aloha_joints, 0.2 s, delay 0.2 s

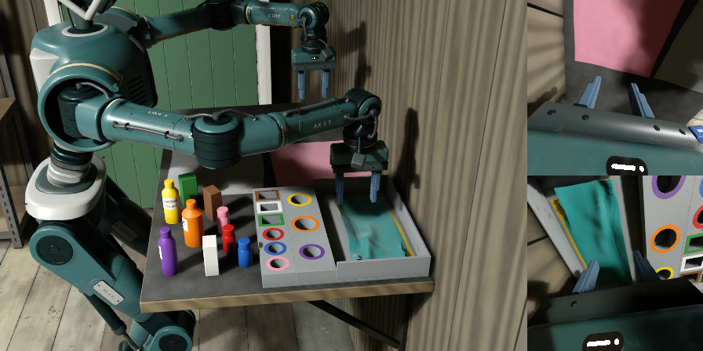R joints 90 37 -90 62 90 -90 -64, 590 -284 920, 0 1 -100, -100 1 0, 61. L joints 95 26 -88 70 -87 95 -44, 564 149 980, 0 -1 -100, -100 -2 0, 50. Torso joints 355. Base. Camera 326 -1360 1608, 6 86 -50, 100 -8 -3
[1.660, 0.450, -1.530, 1.223, -1.516, 1.666, -0.770, 0.45, 1.566, 0.639, -1.569, 1.088, 1.573, -1.563, -1.110, 0.55, 0.355, 0.000, 0.000, 0.000]

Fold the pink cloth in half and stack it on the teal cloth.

[1.635, 0.449, -1.543, 1.234, -1.536, 1.639, -0.753, 0.45, 1.562, 0.515, -1.538, 1.145, 1.563, -1.592, -0.939, 0.52, 0.355, 0.000, 0.000, 0.000]
